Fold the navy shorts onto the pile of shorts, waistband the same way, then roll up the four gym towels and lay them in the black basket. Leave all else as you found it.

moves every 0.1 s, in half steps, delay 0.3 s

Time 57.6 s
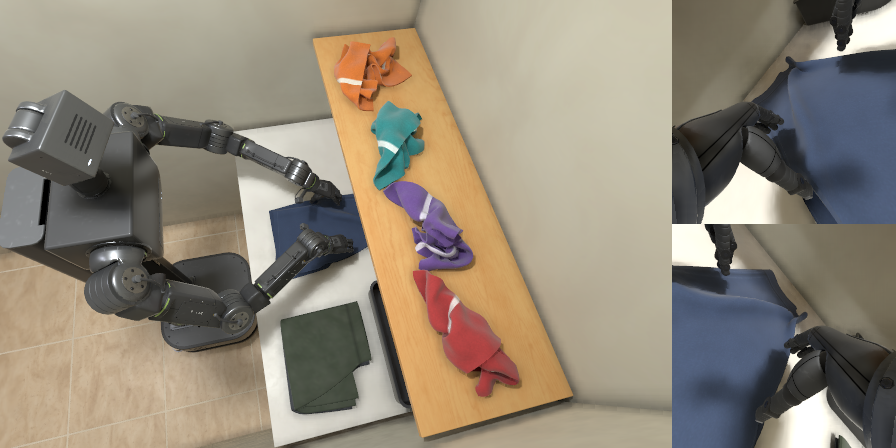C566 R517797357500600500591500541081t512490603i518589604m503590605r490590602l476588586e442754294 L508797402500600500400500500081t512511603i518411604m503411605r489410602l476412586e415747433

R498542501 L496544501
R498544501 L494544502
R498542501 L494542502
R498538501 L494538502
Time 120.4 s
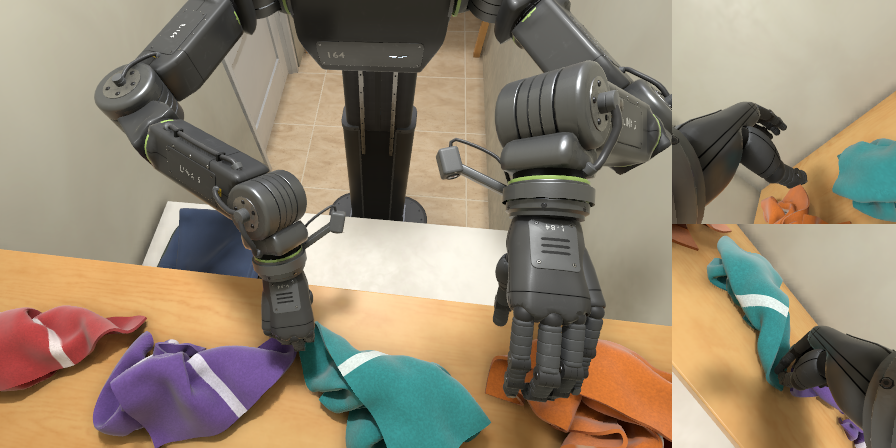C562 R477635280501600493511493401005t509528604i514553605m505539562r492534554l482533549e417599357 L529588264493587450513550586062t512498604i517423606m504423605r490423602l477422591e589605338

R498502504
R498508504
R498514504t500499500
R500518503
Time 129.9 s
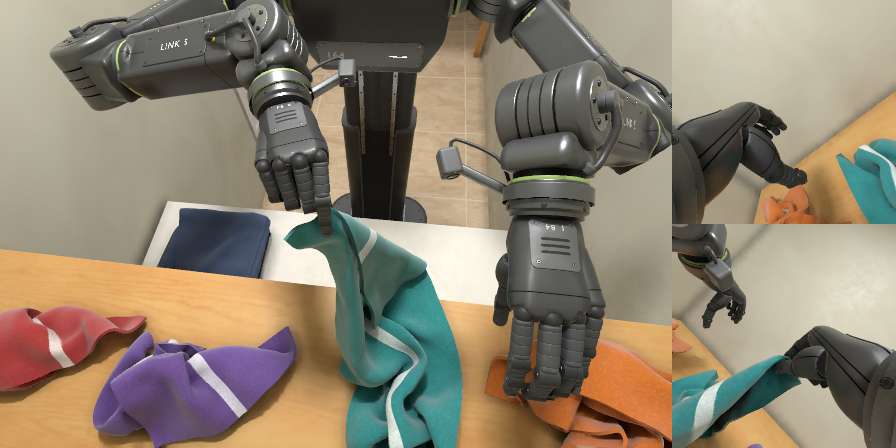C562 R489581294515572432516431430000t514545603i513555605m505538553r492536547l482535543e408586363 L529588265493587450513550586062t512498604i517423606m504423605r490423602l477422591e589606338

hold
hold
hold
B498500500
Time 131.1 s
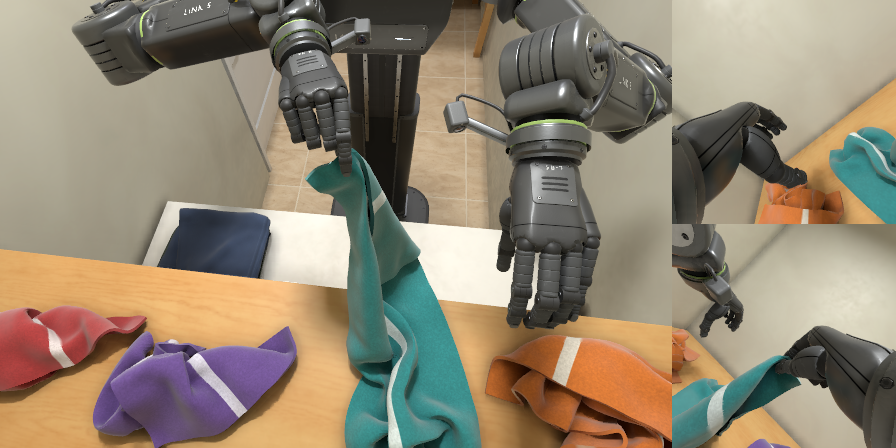C562 R495578312516570430516428432000t514545603i513555605m505538553r492536547l482535543e413585377 L533588282493586450513550586062t512498604i517423606m504423605r490423602l477422591e593605353

B458504500
B471503500
Ri508462477 B486502500
hold
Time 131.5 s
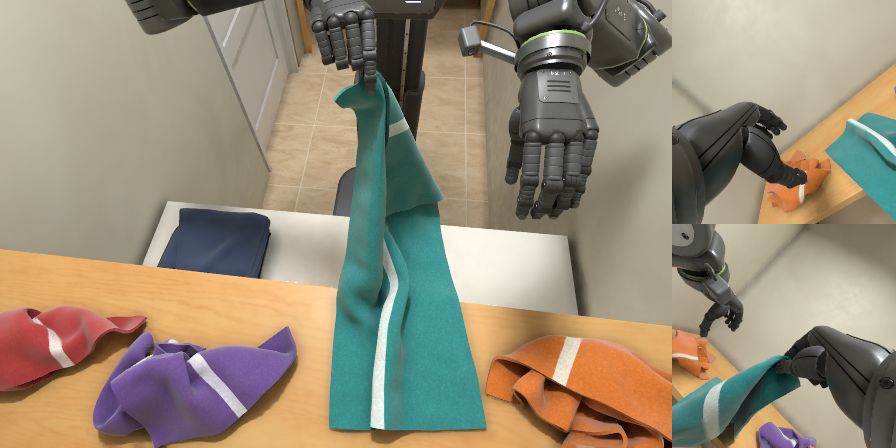C562 R502578336516569430516428432000t514545603i513555605m505538553r492536547l482535543e419586400 L540588306492586450513550585062t512498604i517423606m504423605r490423602l477422591e599606376

hold
hold
hold
hold
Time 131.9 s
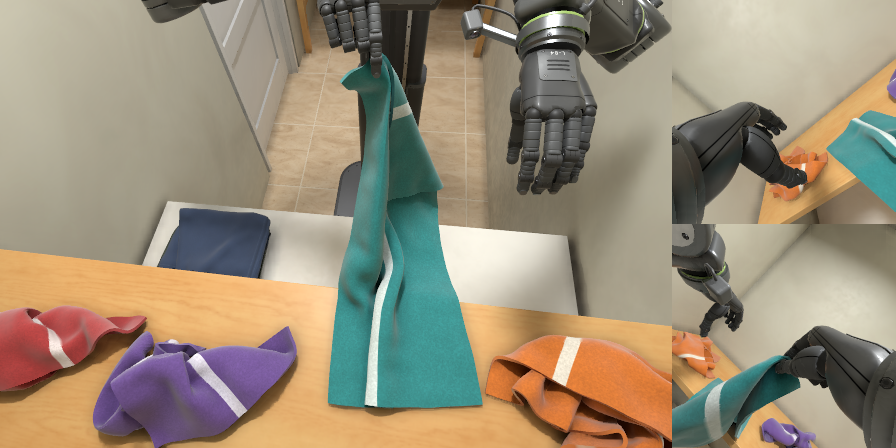C562 R503578341516570430516428432000t514545603i513555605m505538553r492536547l482535543e421586408 L541588310493586450513550586062t512498604i517423606m504423605r490423602l477422591e601606384

R501494514
hold
hold
hold
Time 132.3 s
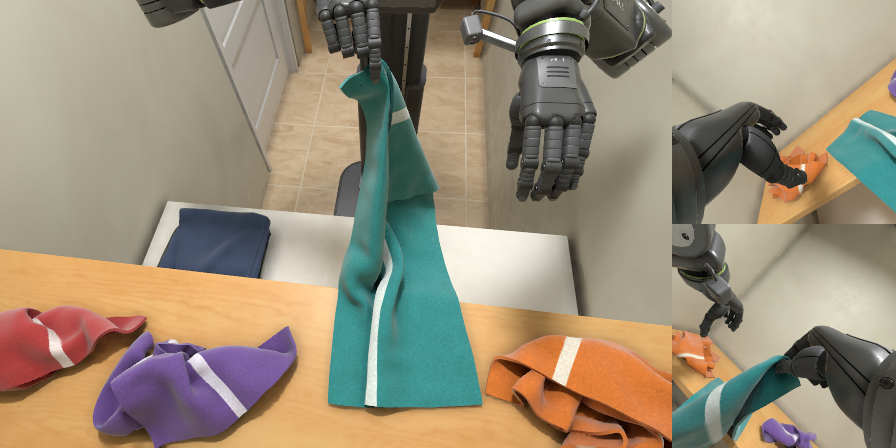C562 R503578340516570430516428432000t514545603i513555605m505538553r492536547l482535543e421585408 L541588310493586450513550586062t512498604i517423606m504423605r490423602l477422591e601606384

hold
hold
hold
R500496507
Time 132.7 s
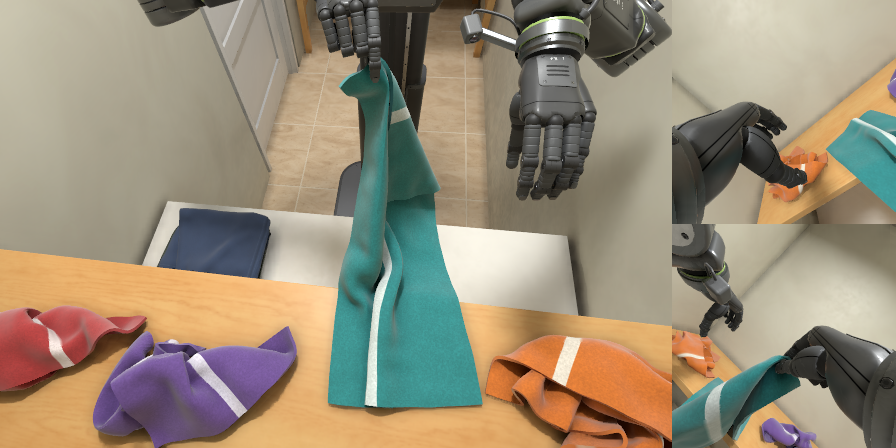C562 R502578340516570430516428432000t514545603i513555605m505538553r492536547l482535543e421586408 L541589309493587451513550586062t512498604i517423606m504423605r490423602l477422591e601606384

hold
L500502503500502500500
L501518504504506499500
L504542509509516498500
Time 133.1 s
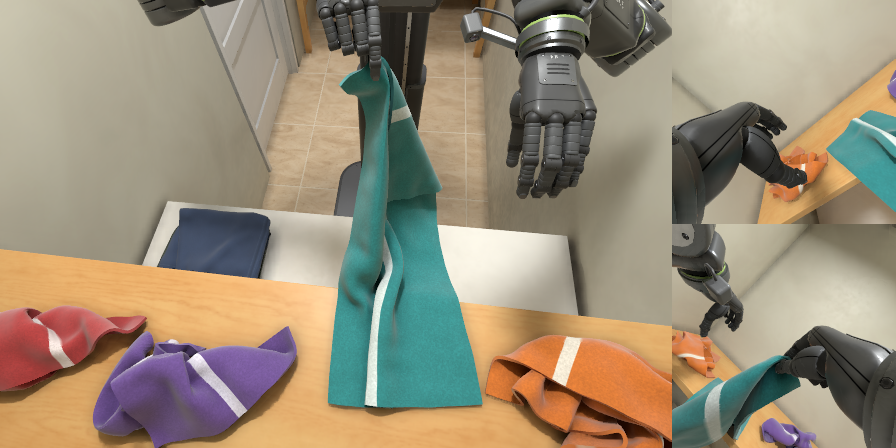C562 R503578341516570430516428432000t514545603i513555605m505538553r492536547l482535543e421585408 L541588310493586450513550586062t512498604i517423606m504423605r490423602l477422591e601606384

L509574516513528498500e527546522
L515602524516540498500e538570537
L522624536516550501500e550586553
L529634551514558505500e562590571
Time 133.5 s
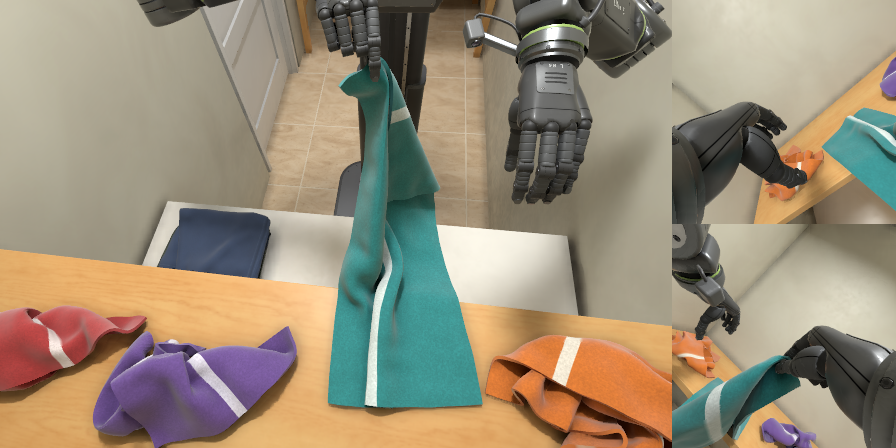C562 R502578340516570430516428432000t514545603i513555605m505538553r492536547l482535543e421585408 L541592310491588453517548586062t512498604i517423606m504423605r490423602l477422591e602607384

L535634566507560510500e572588588
L543624580501560514500e577580605
L549606588493554518500e580566615
L555586592486546521500e577546622
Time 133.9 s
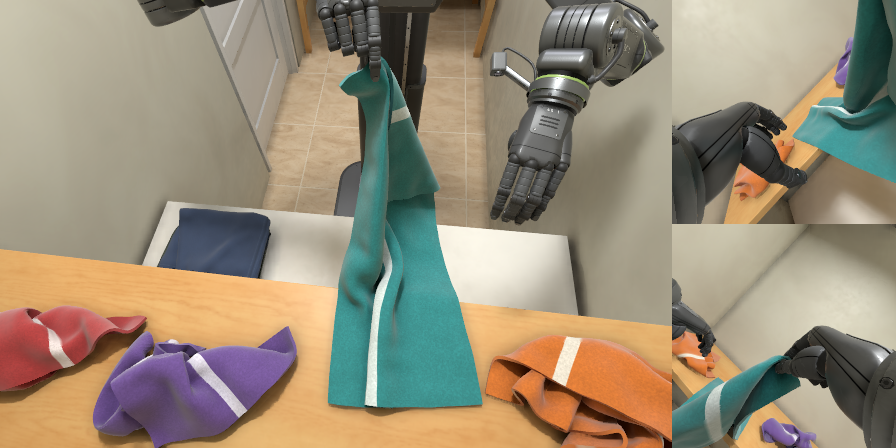C562 R503578340516570430516428432000t514545603i513555605m505538553r492536547l482535543e421585408 L544612316479591465540541582062t512498604i517423606m504423605r490423602l477422591e610619392

L555564589480536520500e573526620
L554544582477526520500e569506614
L550528573476518515500e559492601
L543516560477512513500e550480585
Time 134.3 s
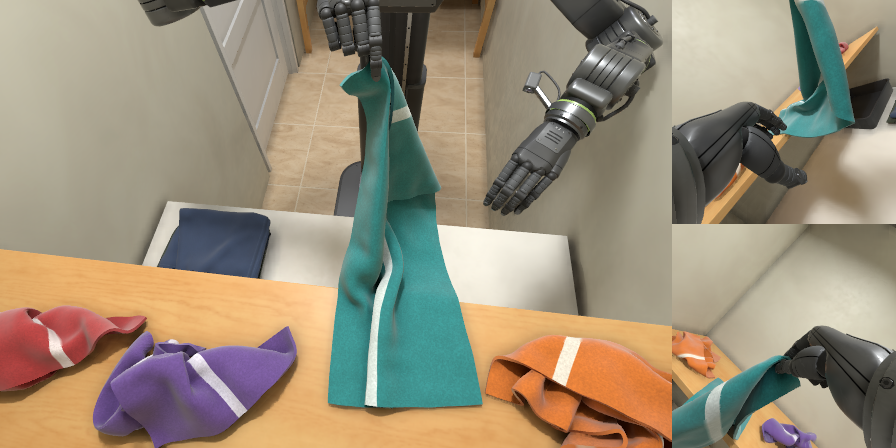C562 R503578340516570430516428432000t514545603i513555605m505538553r492536547l482535543e421585408 L552629330461587470558549565062t512498604i517423606m504423605r490423602l477422591e623630410

L500498503500500500500
R508498504
hold
hold
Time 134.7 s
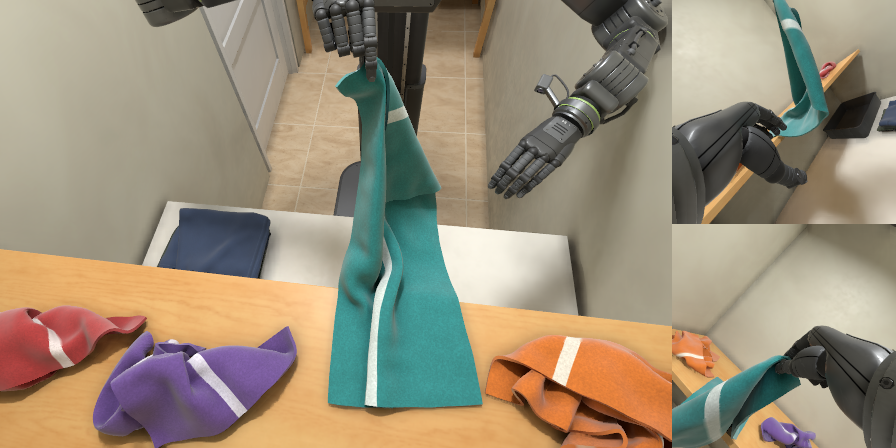C562 R502578340517570430516428432000t514545603i513555605m505538553r492536547l482535543e421586408 L555632336454582467560557556062t512498604i517423606m504423605r490423602l477422591e631631422

hold
hold
hold
hold
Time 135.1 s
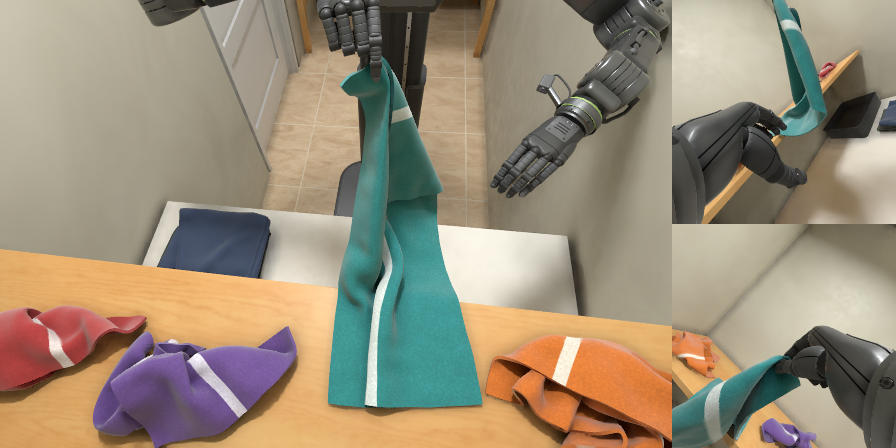C562 R503578340516570430516428432000t514545603i513555605m505538553r492536547l482535543e421586408 L556633337453582466560557556062t512498604i517423606m504423605r490423602l477422591e631631423

hold
hold
hold
Le478534497
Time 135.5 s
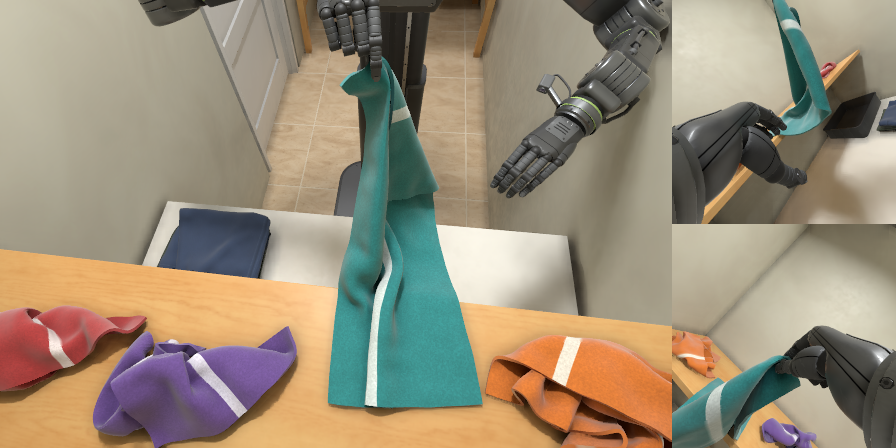C562 R503578340516570430516428432000t514545603i513555605m505538553r492536547l482535543e421586408 L556633337453582466560557556062t512498604i517423606m504423605r490423602l477422591e631631423

Le454566495
L498498504e430590493
Le413594491
L497498502e402590487
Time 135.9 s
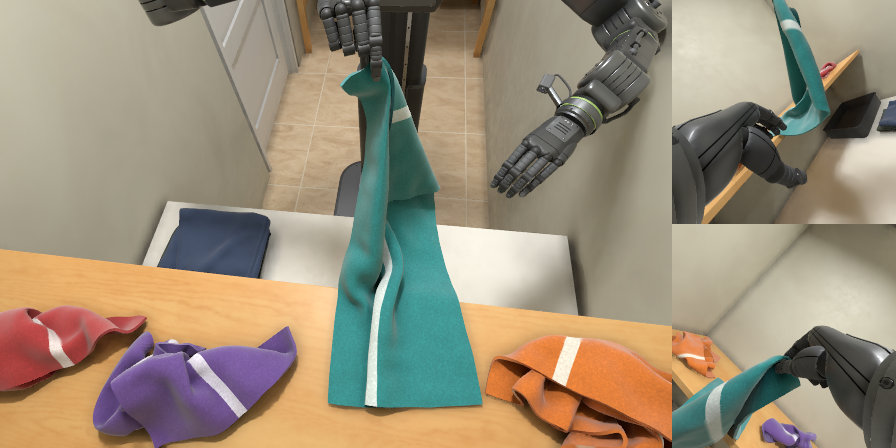C562 R503578340516570430516428432000t514545603i513555605m505538553r492536547l482535543e421586408 L556632337453582467560557556062t512498604i517423606m504423605r490423602l477422591e631632423

Le392584484
Le390572481
hold
Le452526489
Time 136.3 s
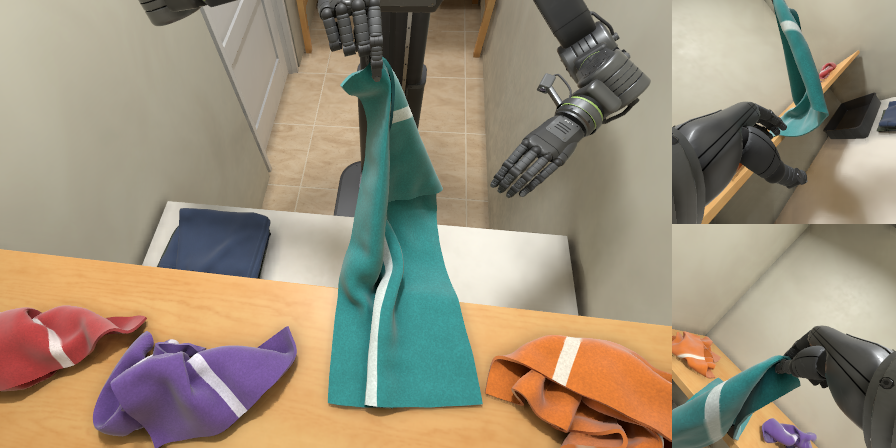C562 R503578340516570430516428432000t514545603i513555605m505538553r492536547l482535543e421585408 L556632337453582467560557556062t512498604i517423606m504423605r490423602l477422591e619646422

hold
L501498504
hold
hold
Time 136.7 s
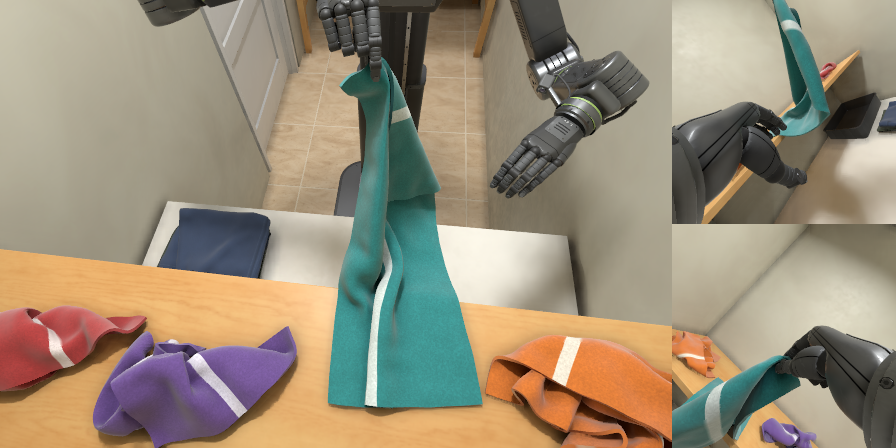C562 R503578340516570430516428432000t514545603i513555605m505538553r492536547l482535543e421585408 L556633337453582467560557556062t512498604i517423606m504423605r490423602l477422591e605655420

hold
R496500515500502500500
R493502530500504500500
R490504550500506500500
R487508562500510500500e485482514
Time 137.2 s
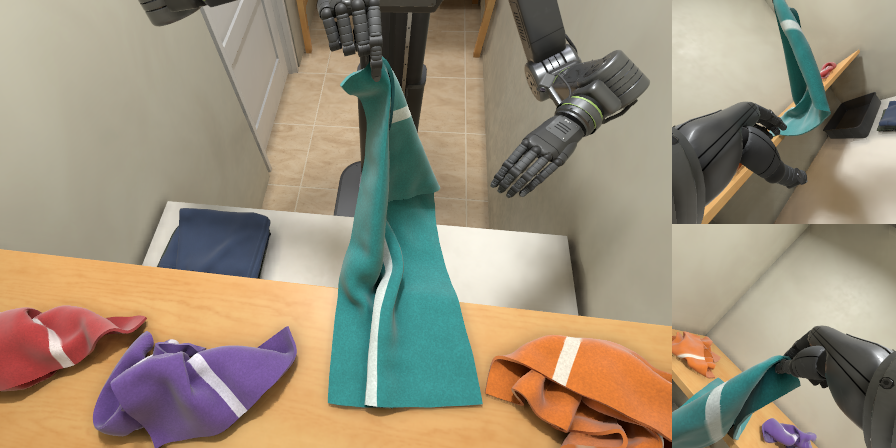C562 R503578340516570430516428432000t514545603i513555605m505538553r492536547l482535543e421586408 L556632337453582467560557556062t512498604i517423606m504423605r490423602l477422591e604656420

R486514568500512500500e488468517
R489522568500514500500e490440523
R494536555506516501500e500402530
R493550538510520500500e518370537
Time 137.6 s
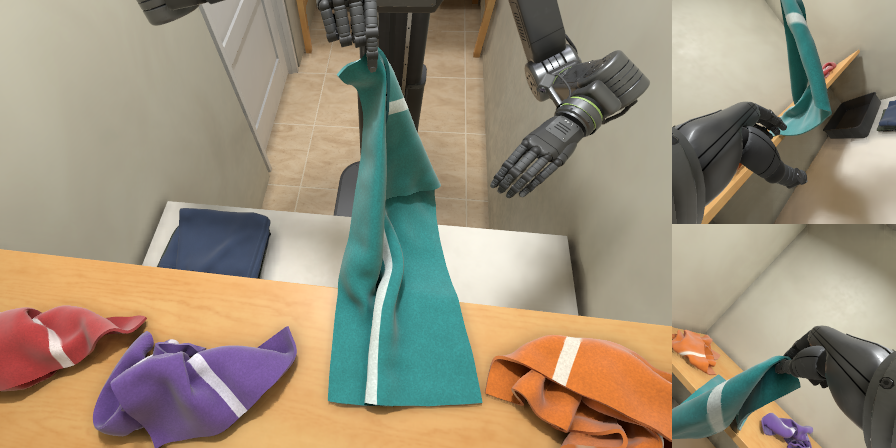C562 R502579346514570430514428432000t514545603i513555605m505538553r492536547l482535543e420585409 L556632337453582467560557556062t512498604i517423606m504423605r490423602l477422591e604656420

R495560519513520500500e531374531
R493566508516520501500e541400521
R496568501516518501500e548430507
R495568496516516501500e546450498
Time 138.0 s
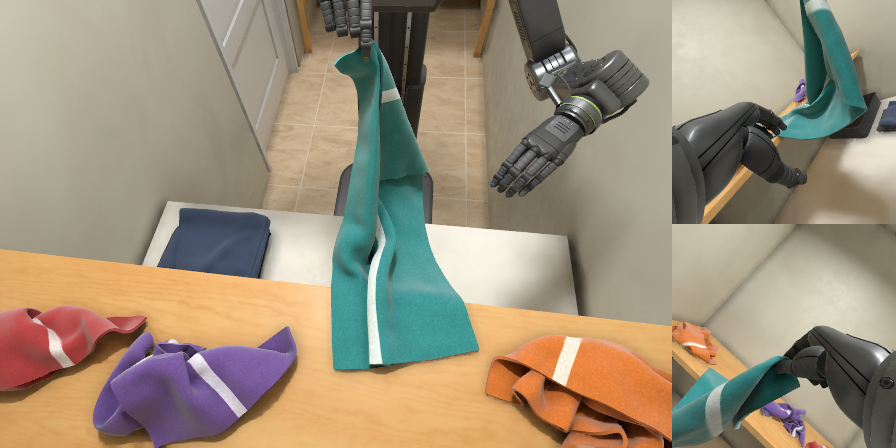C562 R501584355509570430508429430000t514545603i513555605m505538553r492536547l482535543e419572413 L556632337453582467560557556062t512498604i517423606m504423605r490423602l477422591e604656420

R496568495514514502500e546464491
R496568495511512502500e545476486
R499564496511510502500e541486484
R499556496508508501500e538492484
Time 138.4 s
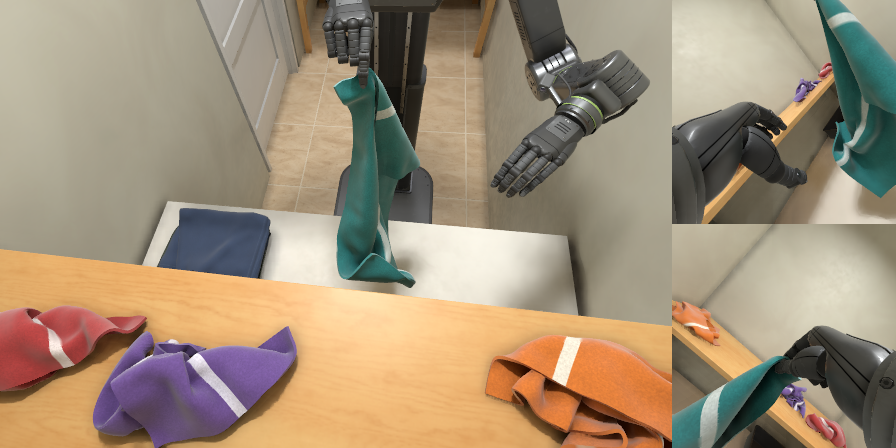C562 R500596356502576435501435424000t514545603i513555605m505538553r492536547l482535543e426558415 L556632337453582467560557556062t512498604i517423606m504423605r490423602l477422591e604656420

R499544496507506500500e530494487
R499534498506506501500e526494491
R497520500e516496495
hold
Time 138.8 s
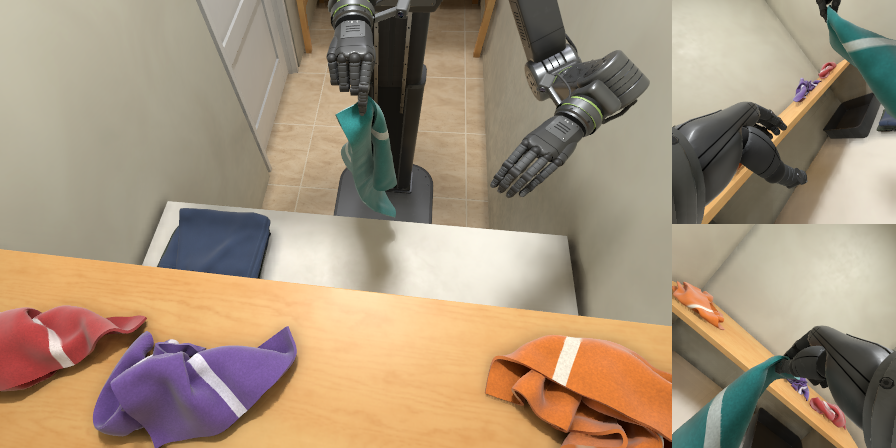C562 R500606354498580440497440420000t514545603i513555605m505538553r492536547l482535543e433555413 L556632337453582467560557556062t512498604i517423606m504423605r490423602l477422591e604656420

R500502503500500500500
hold
hold
hold
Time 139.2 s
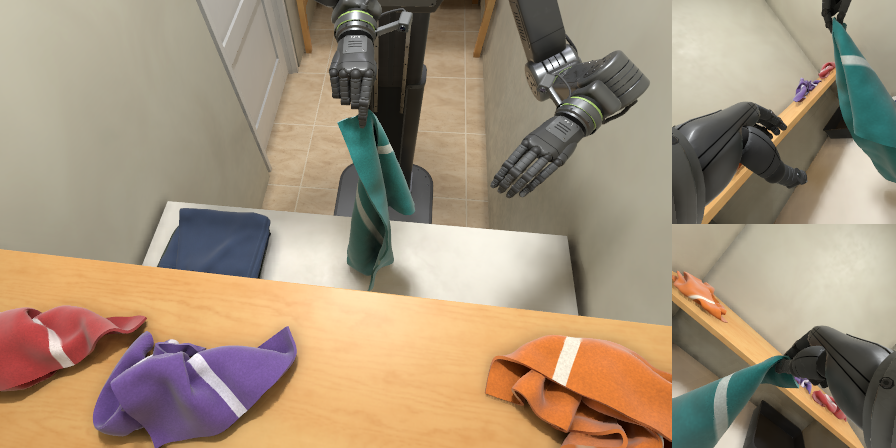C562 R500611354496581442495442419000t514545603i513555605m505538553r492536547l482535543e436554412 L556632337453582467560557556062t512498604i517423606m504423605r490423602l477422591e604656420

hold
R497498502
R495498504
hold
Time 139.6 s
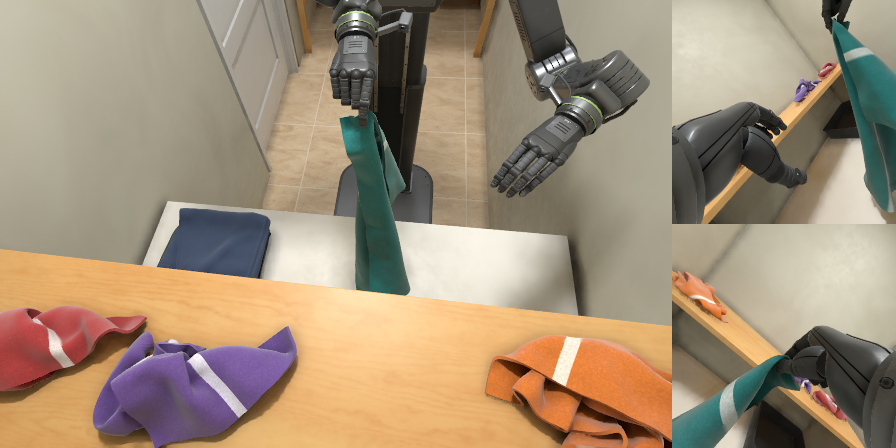C562 R500611354496581442495441419000t514545603i513555605m505538553r492536547l482535543e436554412 L556632337453582467560557556062t512498604i517423606m504423605r490423602l477422591e604656420

hold
hold
hold
hold
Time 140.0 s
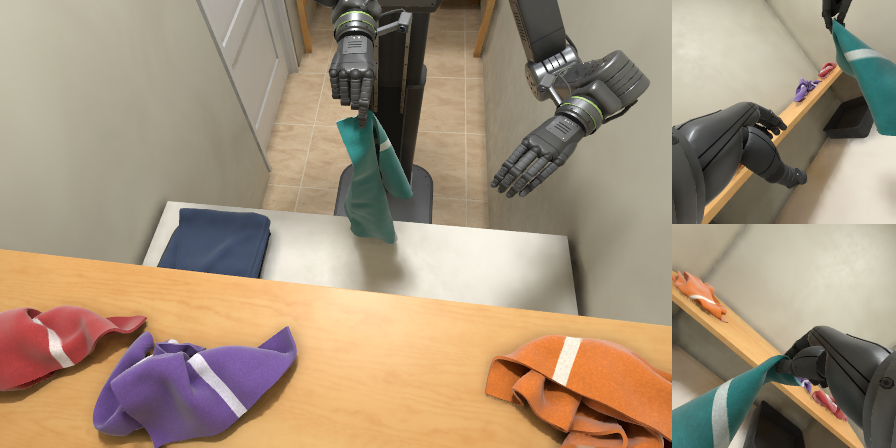C562 R499611354496581442495442419000t514545603i513555605m505538553r492536547l482535543e436554412 L556632337453582467560557556062t512498604i517423606m504423605r490423602l477422591e604656420

hold
hold
hold
hold
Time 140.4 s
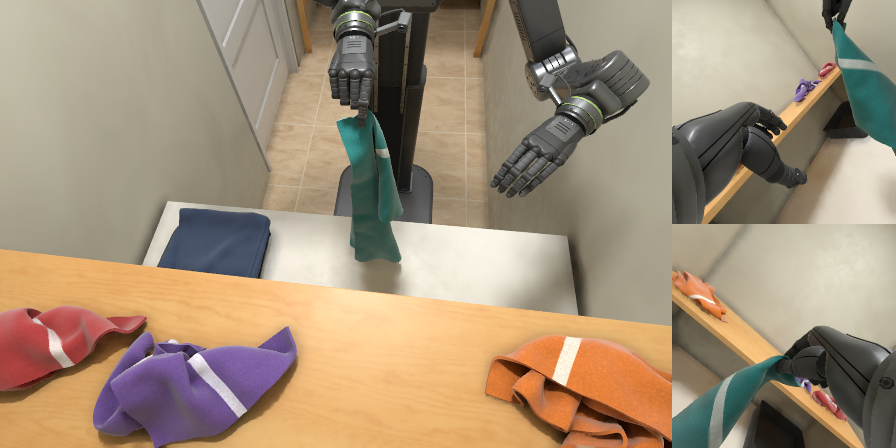C562 R499611354496581442495442419000t514545603i513555605m505538553r492536547l482535543e436554412 L556632337453582467560557556062t512498604i517423606m504423605r490423602l477422591e604656420

hold
hold
hold
hold
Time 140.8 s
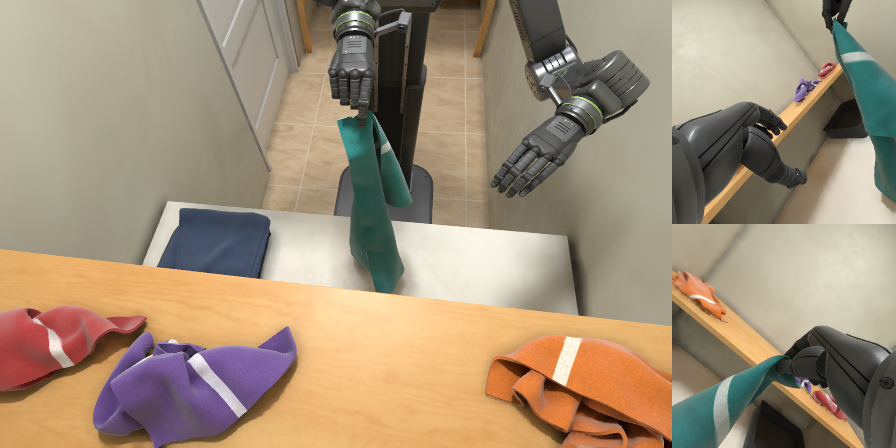C562 R499611354496581442495442419000t514545603i513555605m505538553r492536547l482535543e436554412 L556632337453582467560557556062t512498604i517423606m504423605r490423602l477422591e604656420

hold
hold
hold
hold
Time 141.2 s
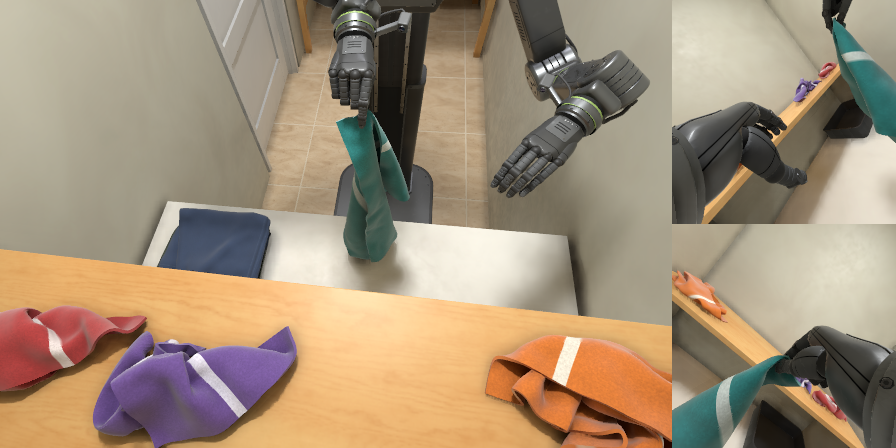C562 R499611354496581442495442419000t514545603i513555605m505538553r492536547l482535543e436554412 L556632337453582467560557556062t512498604i517423606m504423605r490423602l477422591e604656420

hold
hold
hold
hold
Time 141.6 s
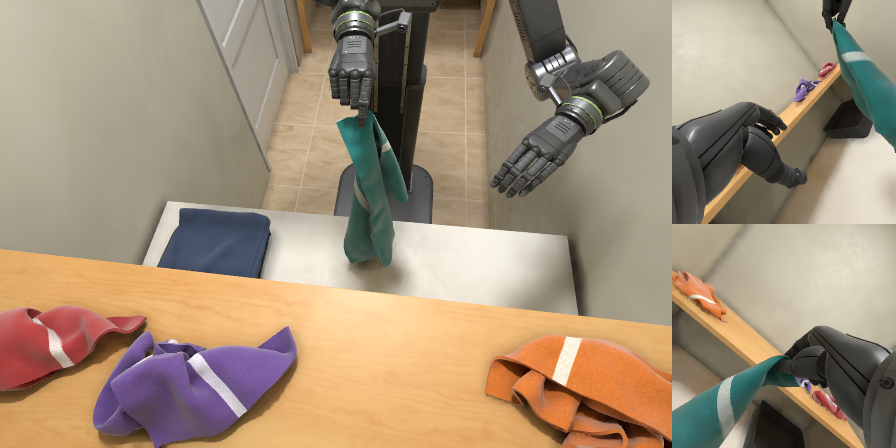C562 R499611354496581442495442419000t514545603i513555605m505538553r492536547l482535543e436554412 L556632337453582467560557556062t512498604i517423606m504423605r490423602l477422591e604656420

hold
hold
hold
hold
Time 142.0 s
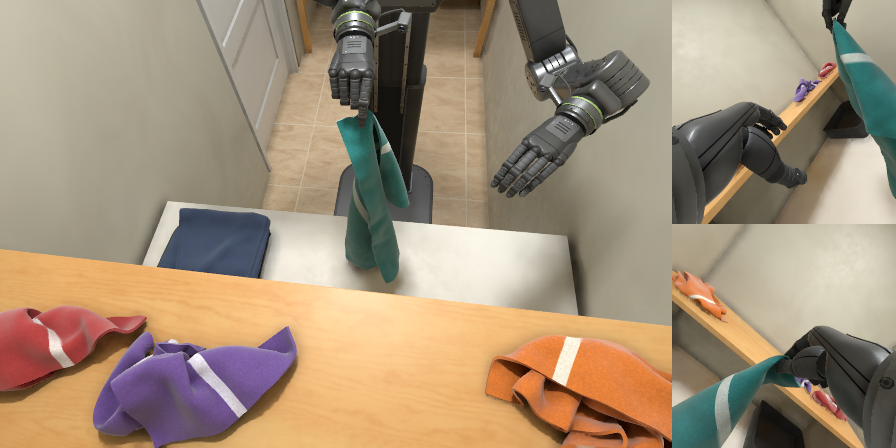C562 R499611354496581442495442419000t514545603i513555605m505538553r492536547l482535543e436554412 L556632337453582467560557556062t512498604i517423606m504423605r490423602l477422591e604656420

hold
hold
hold
hold
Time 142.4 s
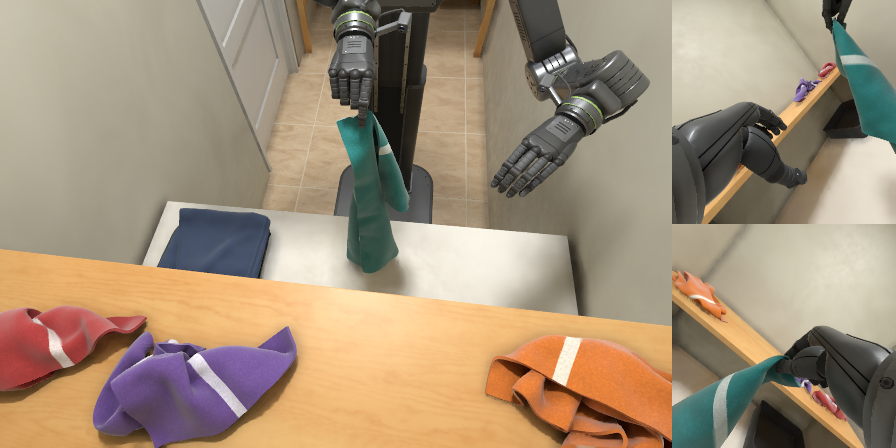C562 R499611354496581442495442419000t514545603i513555605m505538553r492536547l482535543e436554412 L556632337453582467560557556062t512498604i517423606m504423605r490423602l477422591e604656420

hold
hold
hold
hold
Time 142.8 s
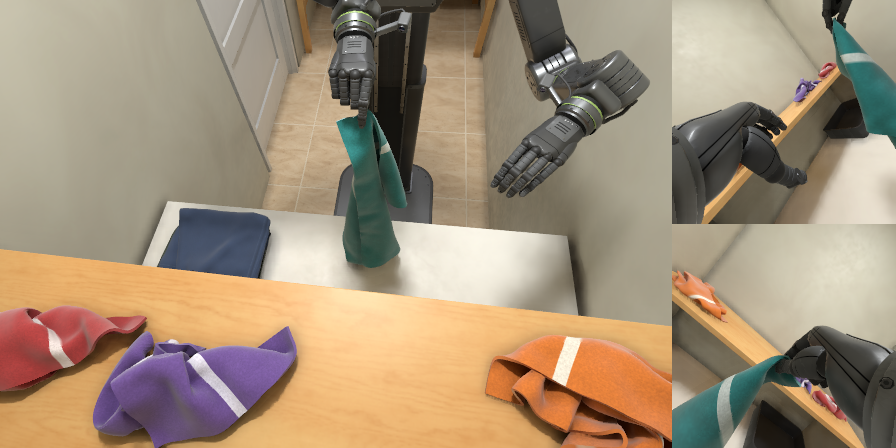C562 R499611354496581442495442419000t514545603i513555605m505538553r492536547l482535543e436554412 L556632337453582467560557556062t512498604i517423606m504423605r490423602l477422591e604656420

hold
hold
hold
hold
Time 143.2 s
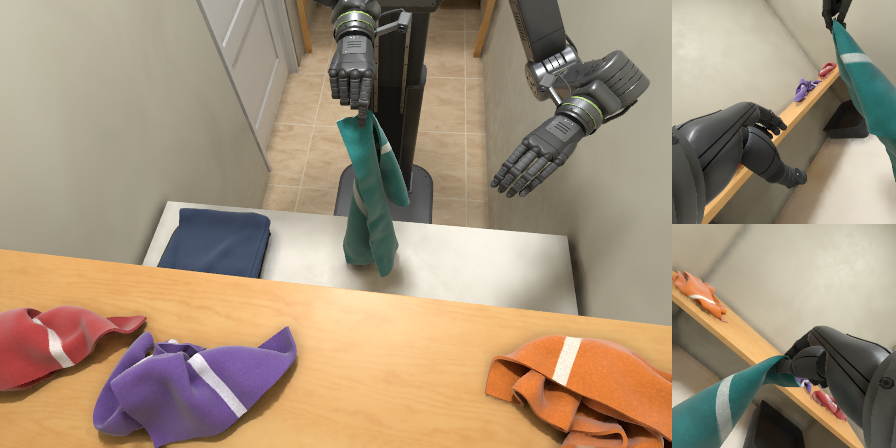C562 R499611354496581442495442419000t514545603i513555605m505538553r492536547l482535543e436554412 L556632337453582467560557556062t512498604i517423606m504423605r490423602l477422591e604656420

hold
hold
hold
hold
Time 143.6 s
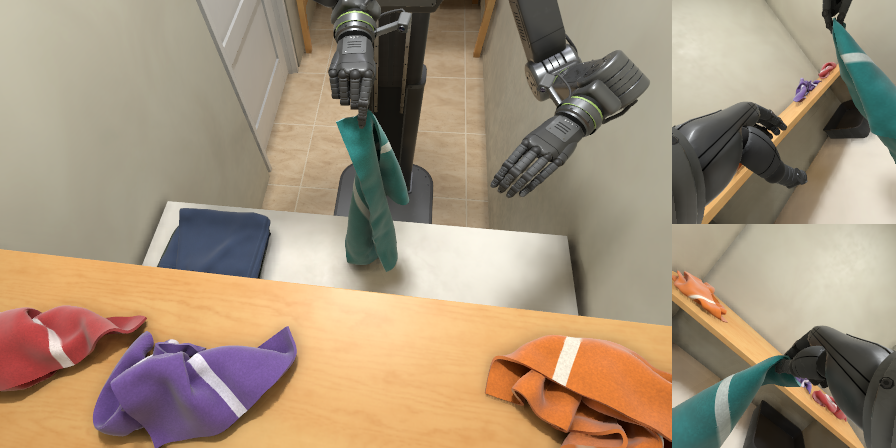C562 R499611354496581442495442419000t514545603i513555605m505538553r492536547l482535543e436554412 L556632337453582467560557556062t512498604i517423606m504423605r490423602l477422591e604656420

hold
hold
hold
hold
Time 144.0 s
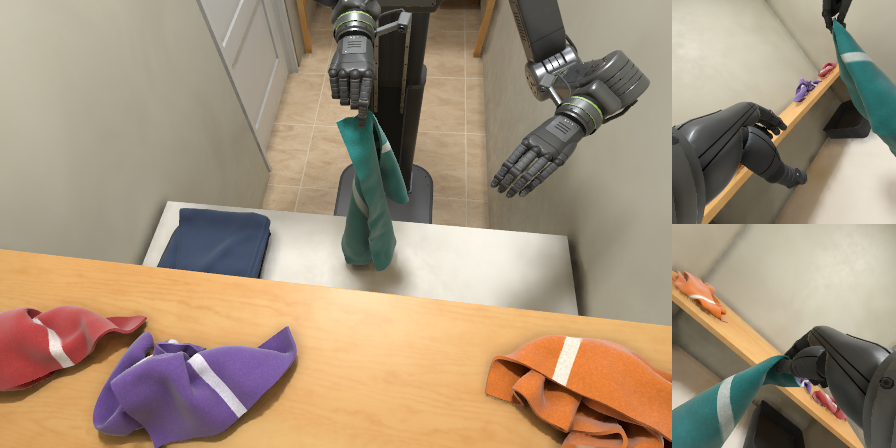C562 R499611354496581442495442419000t514545603i513555605m505538553r492536547l482535543e436554412 L556632337453582467560557556062t512498604i517423606m504423605r490423602l477422591e604656420

hold
hold
hold
hold
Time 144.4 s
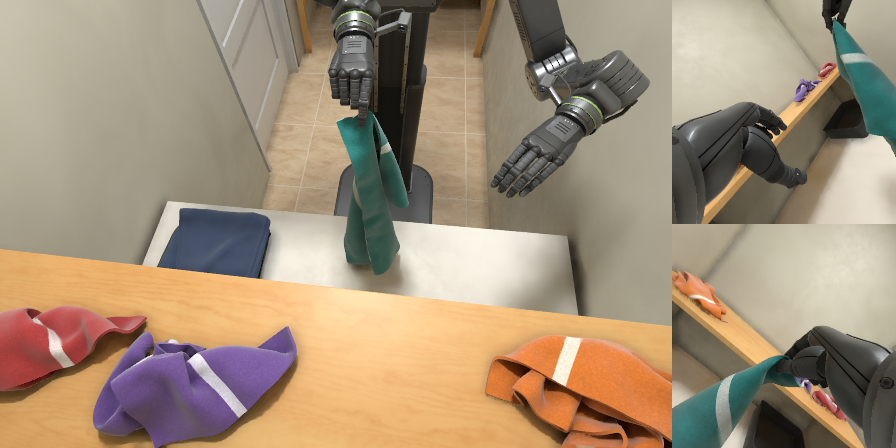C562 R499611354496581442495442419000t514545603i513555605m505538553r492536547l482535543e436554412 L556632337453582467560557556062t512498604i517423606m504423605r490423602l477422591e604656420

hold
hold
hold
hold
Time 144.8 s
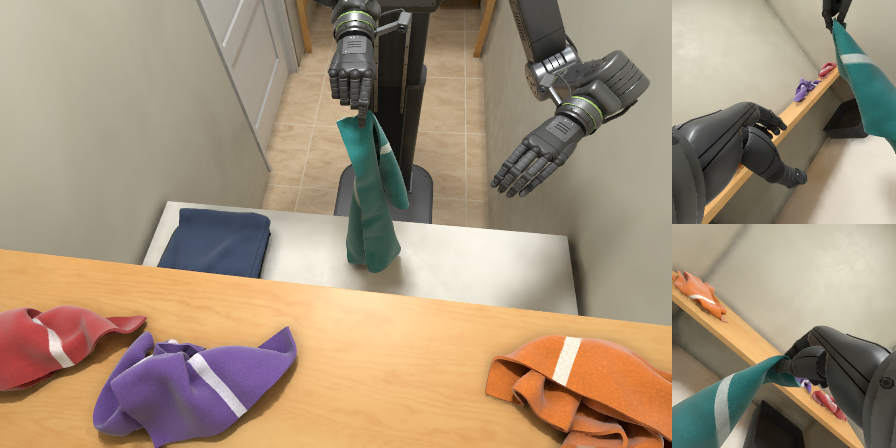C562 R499611354496581442495442419000t514545603i513555605m505538553r492536547l482535543e436554412 L556632337453582467560557556062t512498604i517423606m504423605r490423602l477422591e604656420

hold
hold
hold
hold
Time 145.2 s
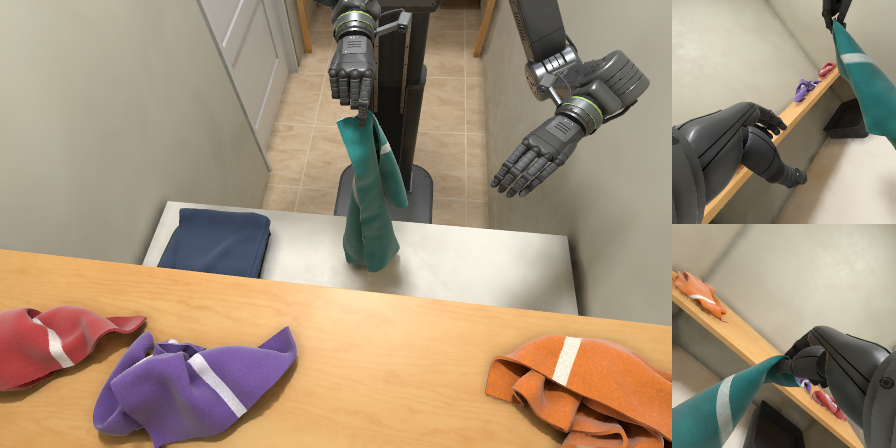C562 R499611354496581442495442419000t514545603i513555605m505538553r492536547l482535543e436554412 L556632337453582467560557556062t512498604i517423606m504423605r490423602l477422591e604656420

hold
hold
hold
hold
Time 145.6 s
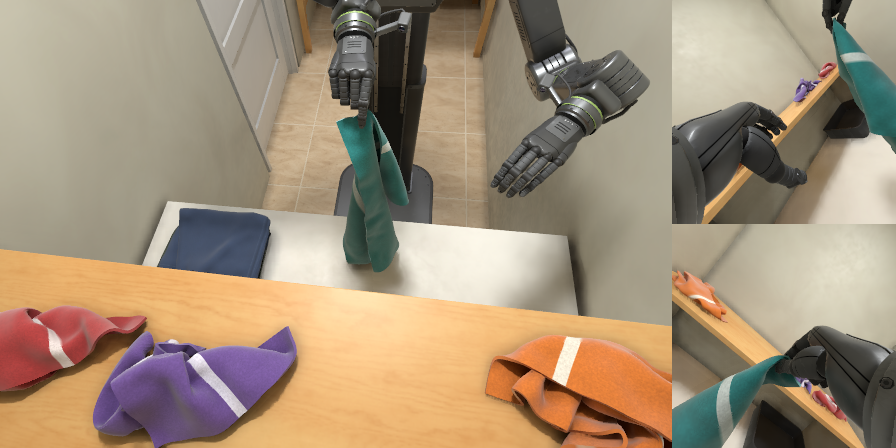C562 R499611354496581442495442419000t514545603i513555605m505538553r492536547l482535543e436554412 L556632337453582467560557556062t512498604i517423606m504423605r490423602l477422591e604656420

hold
hold
hold
hold
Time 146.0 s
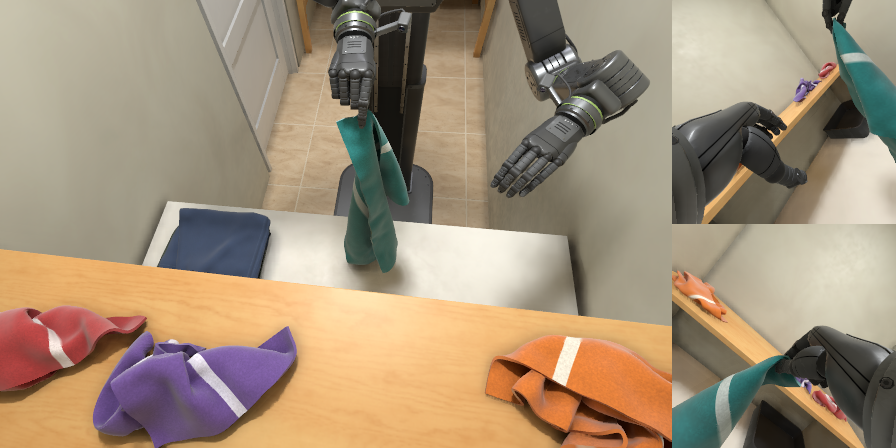C562 R499611354496581442495442419000t514545603i513555605m505538553r492536547l482535543e436554412 L556632337453582467560557556062t512498604i517423606m504423605r490423602l477422591e604656420

hold
hold
hold
hold
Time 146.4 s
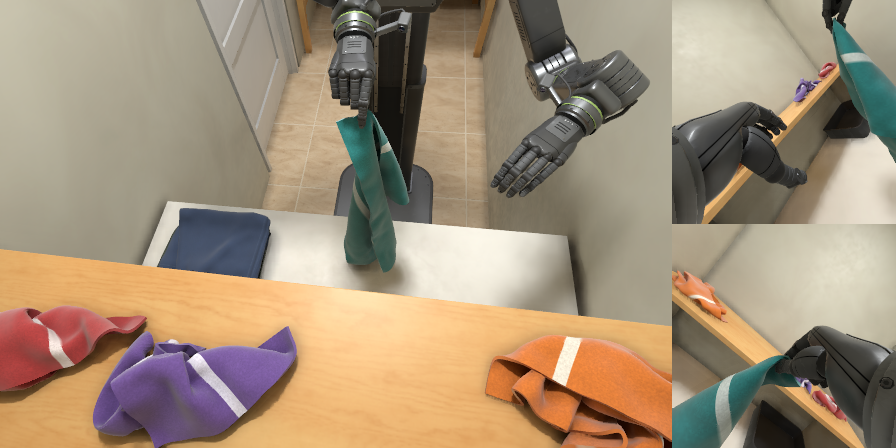C562 R499611354496581442495442419000t514545603i513555605m505538553r492536547l482535543e436554412 L556632337453582467560557556062t512498604i517423606m504423605r490423602l477422591e604656420

hold
hold
hold
hold
